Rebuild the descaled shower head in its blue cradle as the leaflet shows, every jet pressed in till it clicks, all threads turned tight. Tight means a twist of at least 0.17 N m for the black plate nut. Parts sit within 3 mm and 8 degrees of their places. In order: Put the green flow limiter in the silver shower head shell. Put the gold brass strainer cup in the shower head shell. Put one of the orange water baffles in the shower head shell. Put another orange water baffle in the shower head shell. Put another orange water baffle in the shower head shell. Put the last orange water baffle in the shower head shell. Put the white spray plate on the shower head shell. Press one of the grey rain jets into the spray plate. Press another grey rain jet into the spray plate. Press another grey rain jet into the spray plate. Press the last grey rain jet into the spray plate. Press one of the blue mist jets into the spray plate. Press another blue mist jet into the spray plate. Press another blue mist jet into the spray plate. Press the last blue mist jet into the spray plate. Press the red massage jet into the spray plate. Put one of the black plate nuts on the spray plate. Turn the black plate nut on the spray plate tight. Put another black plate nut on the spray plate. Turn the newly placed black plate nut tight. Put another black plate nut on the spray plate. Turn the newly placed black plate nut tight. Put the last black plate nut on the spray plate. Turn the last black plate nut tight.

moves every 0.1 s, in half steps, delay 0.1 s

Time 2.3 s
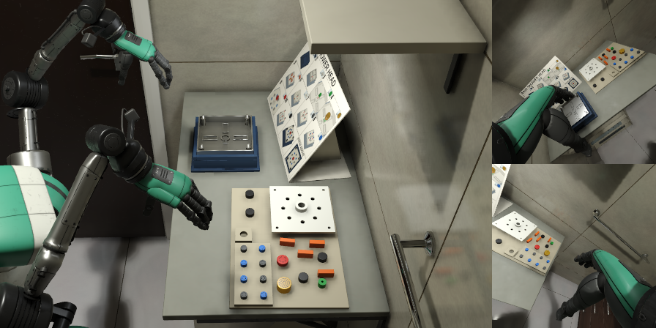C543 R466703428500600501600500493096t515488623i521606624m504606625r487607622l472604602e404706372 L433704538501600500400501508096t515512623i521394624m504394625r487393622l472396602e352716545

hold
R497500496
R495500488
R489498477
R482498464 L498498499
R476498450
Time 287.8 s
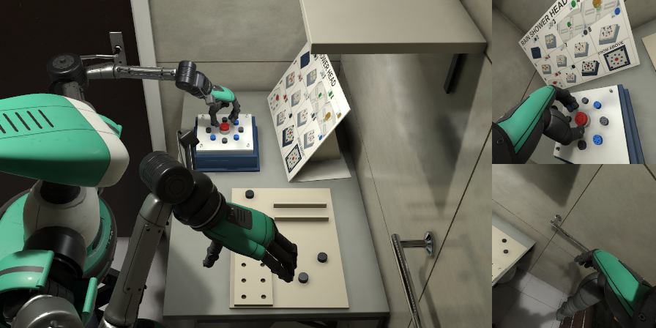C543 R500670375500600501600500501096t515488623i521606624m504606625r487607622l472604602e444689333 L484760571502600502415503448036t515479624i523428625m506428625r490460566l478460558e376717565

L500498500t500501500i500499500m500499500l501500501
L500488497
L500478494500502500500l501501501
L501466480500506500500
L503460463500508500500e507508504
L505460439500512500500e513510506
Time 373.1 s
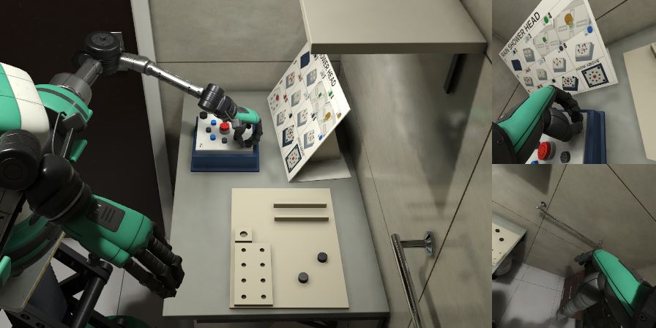C543 R462654361500600501598500482096t515488623i521606624m504606625r487607622l472604602e397673333 L502767554503600501415503448016t515470624i524439625m506440625r489457555l478458551e401704572

L494502499
L495502502
L498502503
L500502504
L502502505
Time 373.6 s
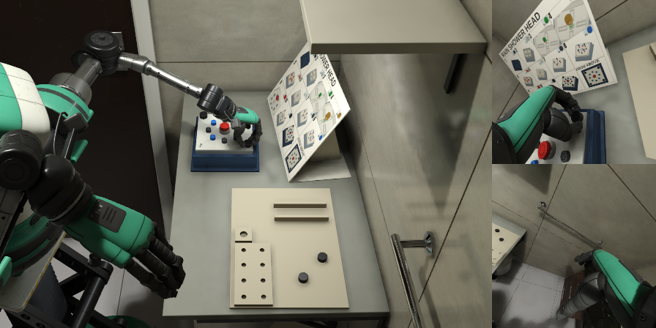C543 R462654361500600501598500482096t515488623i521606624m504606625r487607622l472604602e397673333 L502767554503600501414503449016t515470624i524438625m506440625r489457555l478458551e400704572

L504502505
L506502501
L504502497
L499502497
hold
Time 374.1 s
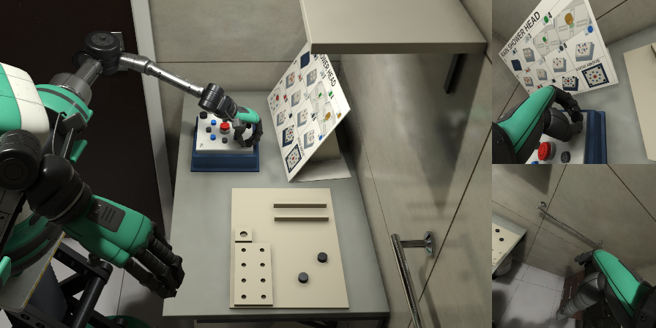C543 R462654361500600501598500482096t515488623i521606624m504606625r487607622l472604602e397673333 L502767555503600501414503448016t515470624i524439625m506440625r489457555l478458551e401704572

L497504498
hold
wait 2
L499502497
L504502497
L506502497
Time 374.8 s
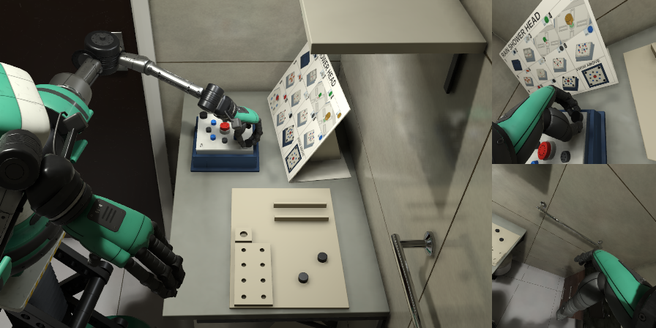C543 R462654361500600501598500482096t515488623i521606624m504606625r487607622l472604602e397673333 L502767555503600501414503448016t515470624i524438625m506440625r489457555l478458551e401704572

L505502496
L502502492
L499502493
L498502492
L494502494
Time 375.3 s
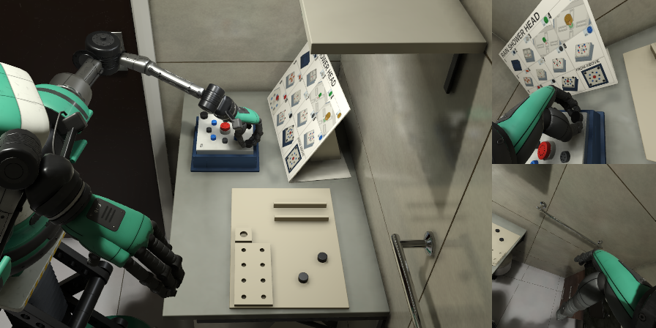C543 R462654361500600500598500482096t515488623i521606624m504606625r487607622l472604602e397673333 L502767554503600501415503448016t515470624i524439625m505440625r489457555l478458551e401704572

L493502496
L492502498
L493502501i498507498
L494502503
L497502505
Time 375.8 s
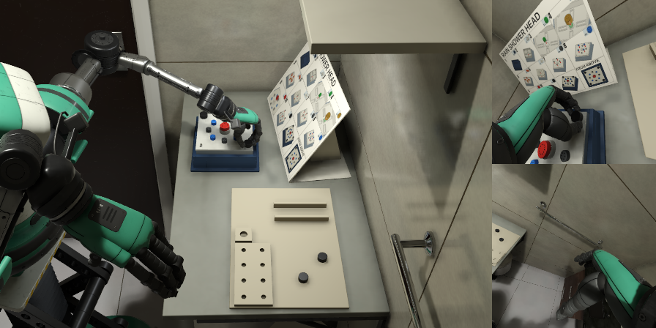C543 R462654361500600501598500482096t515488623i521606624m504606625r487607622l472604602e397673333 L501767554503600501414504449016t515469624i524437625m506439625r489457555l478458551e400703572

L499502506
L501502507
L502502505
L504502505
L505502503
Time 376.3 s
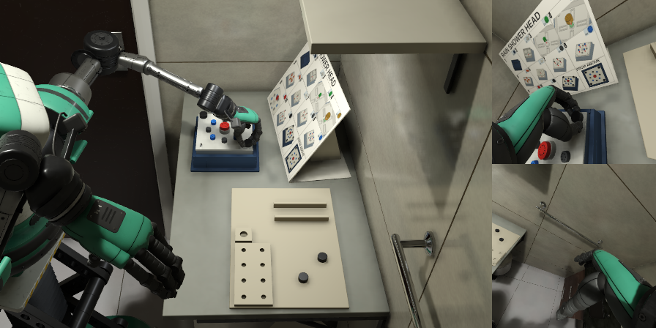C543 R462654361500600501598500482096t515488623i521606624m504606625r487607622l472604602e397673333 L502767555503600501414503449016t515470624i523438625m506440625r489457555l478458551e401704572

L506502501
L505502498m501505498
L504502497
L499502497
L496502495
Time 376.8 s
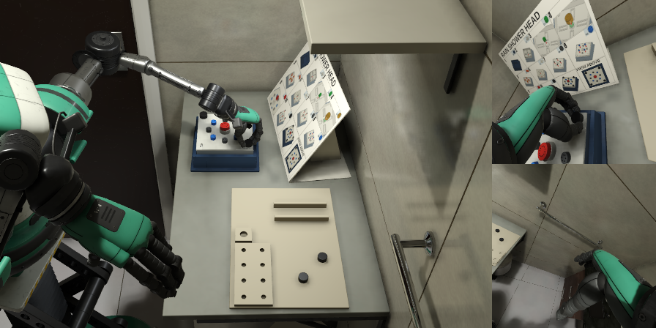C543 R462654361500600501598500482096t515488623i521606624m504606625r487607622l472604602e397673333 L502767555503600501415503448017t515471624i523439625m506440624r489457555l478458551e401704572

L495504497
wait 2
L499502497
hold
L504502497
L506502497
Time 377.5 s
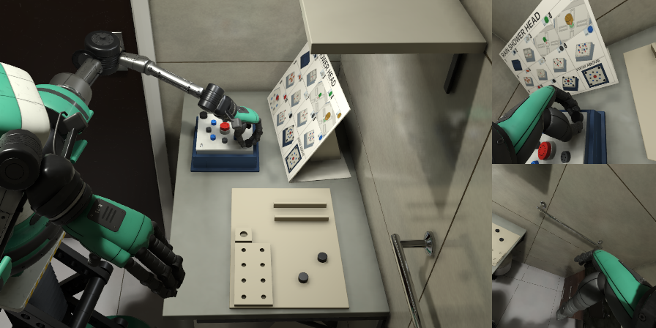C543 R462654361500600501598500482096t515488623i521606624m504606625r487607622l472604602e397673333 L502767555503600501414503448017t515470624i523438625m506439625r489457555l478458551e401704572

L507500495
L504500493
L500502491
L499502490
L498500492
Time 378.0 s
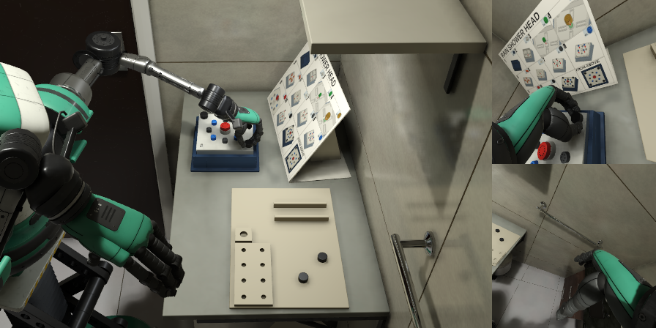C543 R462654361500600500598500482096t515488623i521606624m504606625r487607622l472604602e397673333 L502767554503600501415503448017t514471624i523439625m507439625r489457555l478458551e401704572

L495500493
L492502493
L491502495
L490502497
L492500498t502489497
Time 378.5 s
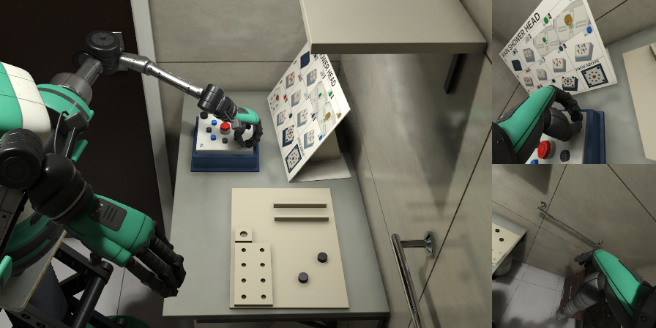C543 R462654361500600500598500482096t515488623i521606624m504606625r487607622l472604602e397673333 L501767554503600502414504448017t514469624i523437625m507438625r489457555l478458551e400703572

L495502502
L494502503
L495500504t502489497m499509496
L497502505
L498502508
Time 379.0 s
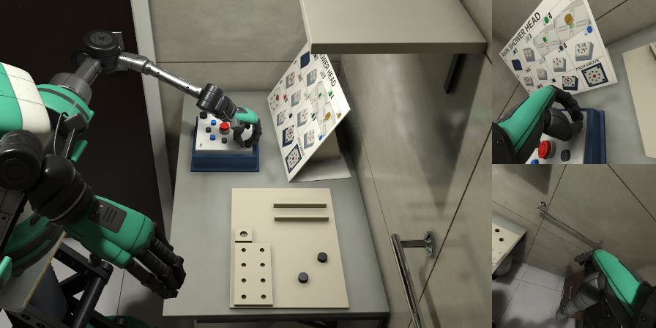C543 R462655361500600501598500482096t515488623i521606624m504606625r487607622l472604602e397673333 L501767554503600501414503449016t516469624i523437625m506439625r489457555l478458551e400703573

L500502509
L502500508t499488497i499508498m500507498
L504500505
L504502505
L505502503
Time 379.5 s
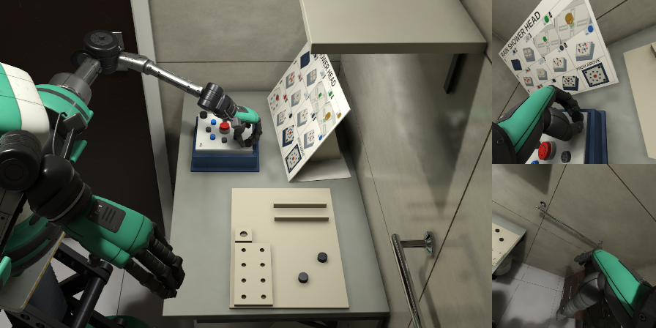C543 R462654361500600501598500482096t515488623i521606624m504606625r487607622l472604602e397673333 L502767555503600501414503449016t516471625i524439625m506441625r489457555l478458551e401703572

L506502501t499486496i499505498m500504498
L507502499
L506502497
L505502496
L500502496
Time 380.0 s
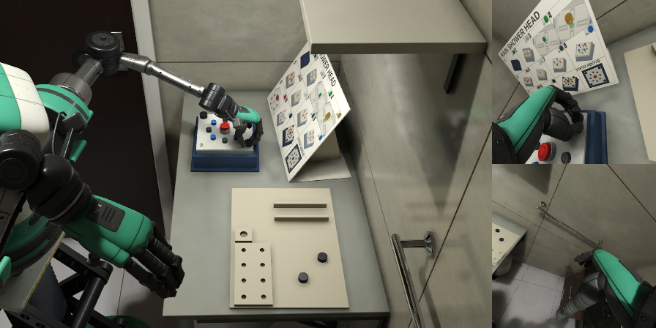C543 R462654361500600501598500482096t515488623i521606624m504606625r487607622l472604602e397673333 L502767555503600501414503448016t515471625i523440624m506440624r489457555l478458551e402704572

L495502497
L495504497
hold
hold
L500502500498512503500
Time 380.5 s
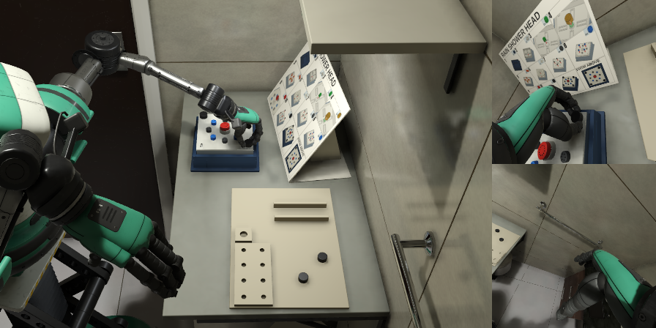C543 R462654361500600501598500482096t515488623i521606624m504606625r487607622l472604602e397673333 L502767555503600501414503448016t515470624i524438625m506439625r489457555l478458551e401704572

L500502500499524506500
L500502500499538506500
L500502500498550503500
L498504499499564502500e479498504
L498504499499576502500
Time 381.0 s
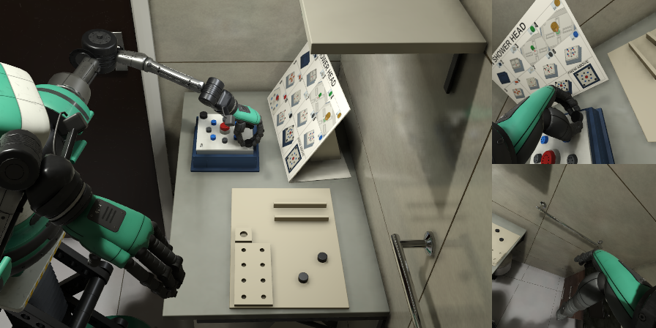C543 R462654361500600501598500482096t515488623i521606624m504606625r487607622l472604602e397673333 L502767555500600500403500477016t515470624i524438625m506439625r489457555l478458551e397703573

L497504501497580501500
L499504502498580499500
L499504502500582500500
L499504502499588502500
L499504502499594502500
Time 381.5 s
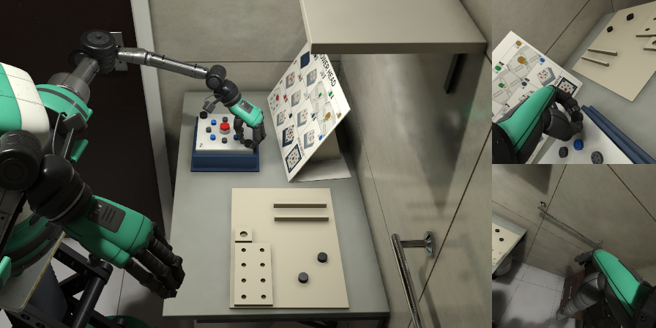C543 R462654361500600501598500482096t515488623i521606624m504606625r487607622l472604602e397673333 L502767555500600501412500548016t516470624i524438625m506439625r489457555l478458551e401704572

L499504502497598501500
L499504502497600501500
L499504502499602502500e596518459
L499504502499602502500
L499502502499602502500
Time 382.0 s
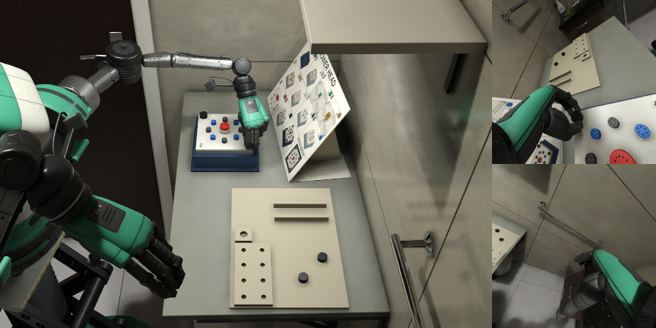C543 R462654361500600501598500482096t515488623i521606624m504606625r487607622l472604602e397673333 L502767555501600500483500599016t516470624i524438625m506439625r489457555l478458551e424709564

L499502502501598503500
L499502502502584501500
L499502502502564501500
L499502502501538503500
hold
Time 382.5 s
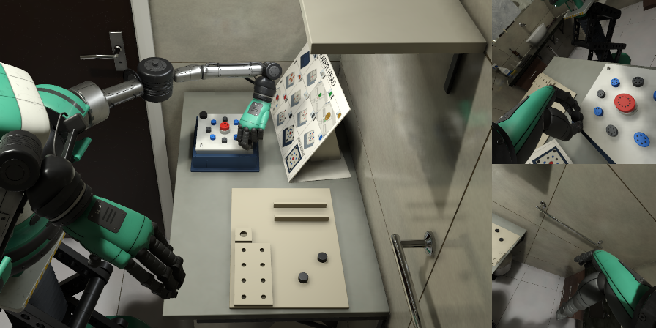C543 R462655361500600501598500482096t515488623i521606624m504606625r487607622l472604602e397673333 L502767554501600500553500585016t515470624i524438625m506439625r489457555l478458551e442711549

hold
hold
L499500502t500490497m500505498
L497498501501494498500t500496499i500502499m500502499
L497498501501476498500t500501500i500499500m500499500
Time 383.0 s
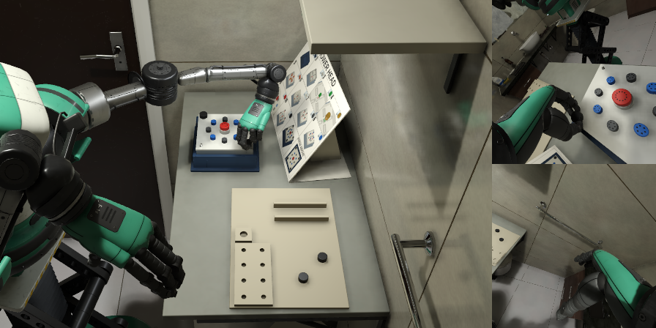C543 R462655361500600501598500482096t515488623i521606624m504606625r487607622l472604602e397673333 L502767554500600500554500584017t515470624i524438625m506439625r489457555l478458551e441711549

L499496502500454500500t500501500e460492539
L499496502500428500500t501501500i500498500m500498500
L499498502501408498500t501502500i500497500m500498500
L499500502501396498500t501505500i500495500m500494500r500500501l500501501
L500498500499394497500t500505500i500495501m500493500r500501504l501502503
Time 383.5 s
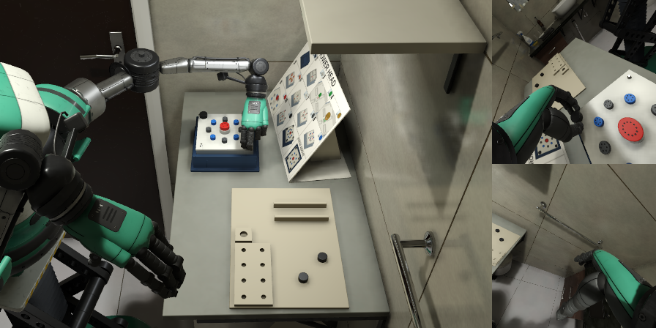C543 R462654361500600501598500482096t515488623i521606624m504606625r487607622l472604602e397673333 L502767555499600501489499599025t516474624i524434625m506434625r490457556l478458551e423709564

L500498500499394497500m500494500r501503505l501502505
L501498498499396497500i500498500m500498500r500502506l501503504
L501498498499400497500l501501505
L499498497499406497500r500500502
L501498498501412498500r500500502l500499503e452490512
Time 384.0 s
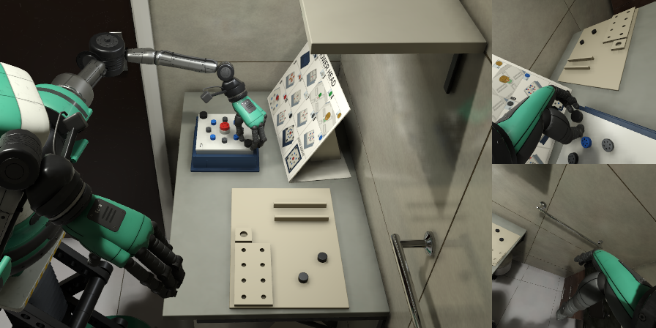C543 R462654361500600501598500482096t515488623i521606624m504606625r487607622l472604602e397673333 L502767555499600500414499551033t515477624i524430625m506429625r490460563l479461558e401704572

L501498498501416498500r500500502l500500502
L501498498501418498500r500500502
L500500500501418498500r500500502
L503500499501418498500
L503498499501412498500
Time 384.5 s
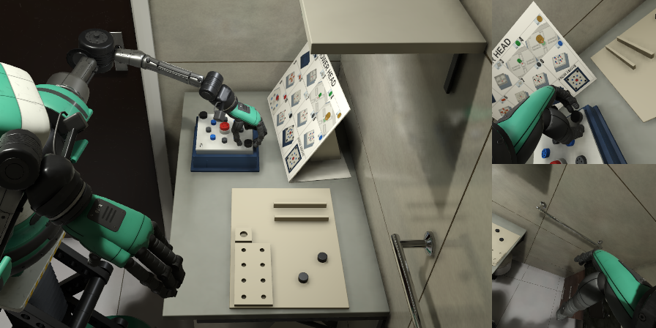C543 R462654361500600500598500482096t515488623i521606624m504606625r487607622l472604602e397673333 L502767554500600500402500479033t515477624i524430625m506429625r490460566l478461560e398703573

L502498501501402498500
L503500502503396499500
L502500501502394501500
L500500500502394501500
L500500500502394501500e588522462
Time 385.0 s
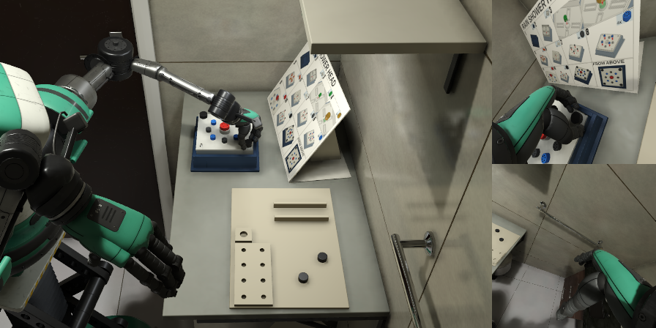C543 R462654361500600500598500482096t515488623i521606624m504606625r487607622l472604602e397673333 L502767555501600500458500409033t515477624i524430625m506429625r490460566l478461560e414708568

L500502500501394503500
L500498500501396503500
L498502499501396503500
L497502498501398503500e564496451
L497502498501400503500e562466450
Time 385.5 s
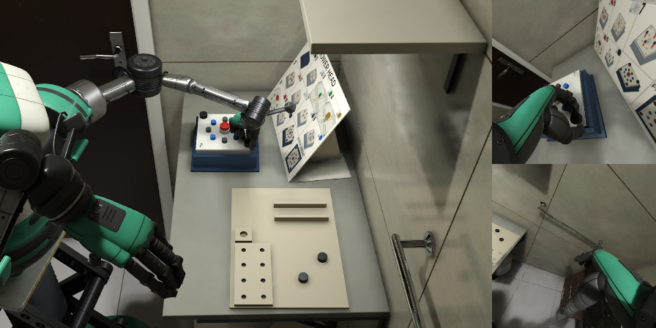C543 R462655361500600500598500482096t515488623i521606624m504606625r487607622l472604602e397673333 L502768555500600500550500413033t515477624i524430625m506429625r490460566l478461560e434712556

L500496500502398501500e557456447
L502494501501408498500e548466451
L501496503501428498500e532480463
L499498502500454500500
L498500499500478500500
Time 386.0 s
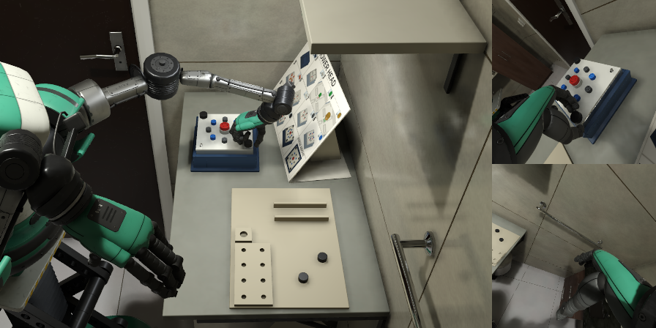C543 R462655361500600501598500482096t515488623i521606624m504606625r487607622l472604602e397673333 L502767555500600500595500468033t515477624i524430625m506429625r490460566l478461560e445705545

hold
hold
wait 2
L497500501500502500500t500497500i500501500m500502500
L496502500t500495500i500504500m500504500
L498500499500504500500m500504500
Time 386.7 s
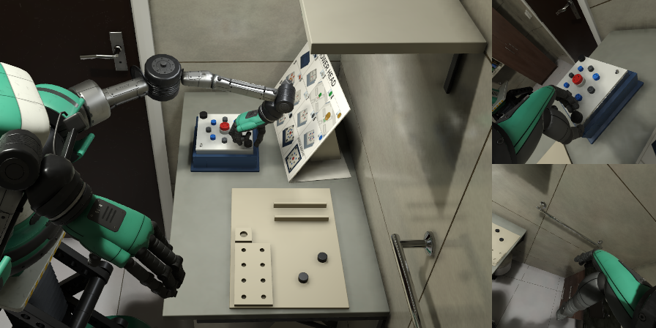C543 R462654361500600501598500482096t515488623i521606624m504606625r487607622l472604602e397673333 L502767555500600500595500470030t515476624i524430625m506431625r490460566l478461560e444705546

Lt500496500i500504500m500504500
L500498500500502500500t500496500i500504500m500504500
L498500499500502500500t500496500m500504500
L498500499500504500500t499501500i500504500m500504500
L499500502500506500500i500504500m500504500
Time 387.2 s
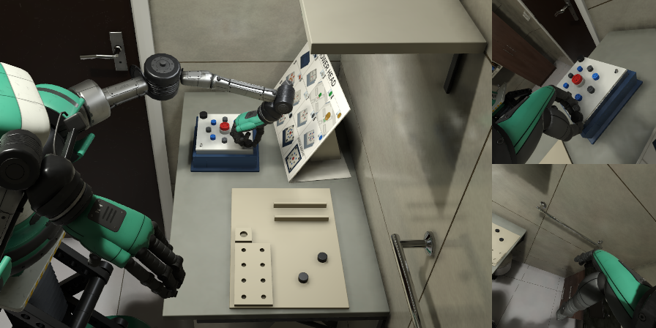C543 R462654361500600501598500482096t515488623i521606624m504606625r487607622l472604602e397673333 L502767554500600500595500468020t516471625i524436625m506437625r490460566l478461560e444705546

L499500502500524500500i500499500m500504500
L500500500500546500500t500495499i499500500m500500499e485488519
L502500501500574500500t501489498i499503499m500502499r500500498l501500498
L502500501499596502500t501486496i499506498m500504497r500500497
L501498503499606502500t501489497m500505498r500500497l501500497e448484549
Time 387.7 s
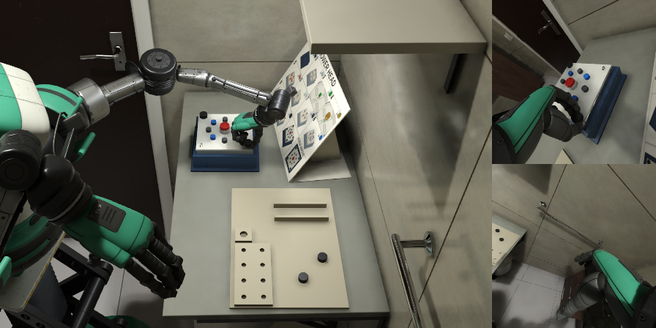C543 R462655361500600501598500482096t515488623i521606624m504606625r487607622l472604602e397673333 L502768554500600500573500432018t515470624i524437625m506439625r490460565l479461559e438702553

L501498503500606500500t501489497i499507498m500506498r500500497
L499498502498606499500t501487496r500500497l501500497
L500500500497606501500r500500497
L502500501499608502500r500500497l500500498
L502498501500608500500r500499497l500500498
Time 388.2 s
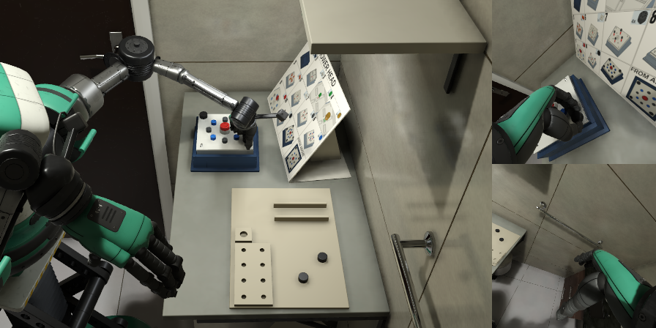C543 R462654361500600501598500482096t515488623i521606624m504606625r487607622l472604602e397673333 L502768555499600500483500401016t516470624i524438625m506440625r490460560l479461555e419703566

L500498500498608499500
L500500500498606499500r500499498l500499498
L500500500500604500500
L500500500499604502500e438522509
L500500500497598501500t500487497r499499499l500499499
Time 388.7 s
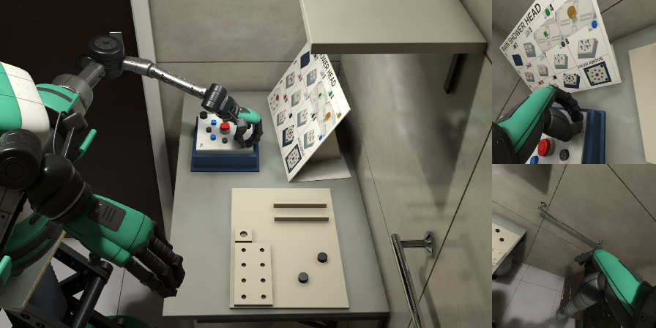C543 R462654361500600501598500482096t515488623i521606624m504606625r487607622l472604602e397673333 L502768555500600501409500459016t516470624i524438625m506440625r490459557l479460552e398708573

L500500500497590501500
L500500500497586501500
L499500502499586502500t499487496r500498499l500499499
L497500501500588500500
L497500501500592500500
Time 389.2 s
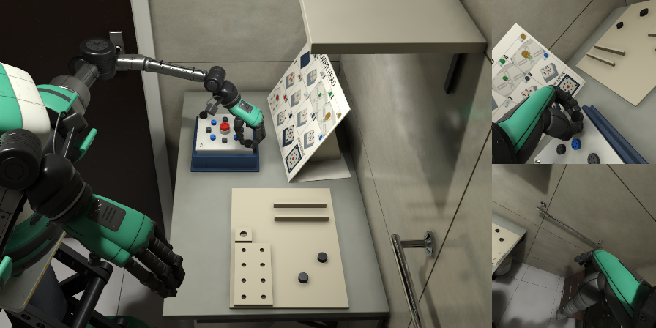C543 R462654361500600501598500482096t515488623i521606624m504606625r487607622l472604602e397673333 L502767555500600501408499539016t516469624i524437625m506440625r490457556l478458551e399708573

L499500502497596501500
L500498500499602502500e589474476
L500498500499606502500
L500498500499608502500
L498498499499610502500
